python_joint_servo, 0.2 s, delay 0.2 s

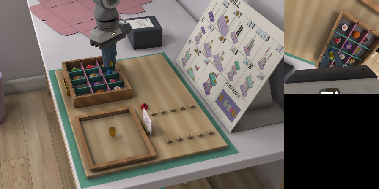R joints -16 38 101 0 41 77, 586 153 75, 0 0 -100, -87 -49 0, 17. Torso joints 488. Base. Camera 281 -1076 795, 26 79 -56, 95 -32 -1
arm.servo_j([-0.284, 0.658, 1.762, -0.001, 0.721, 1.339])
arm.gripper.move(0.017)
torso.move(0.488)
base.move(0.000, 0.000, 0.000)

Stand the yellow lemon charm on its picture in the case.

arm.servo_j([-0.260, 0.495, 2.096, 0.006, 0.564, 1.794])
arm.gripper.move(0.013)
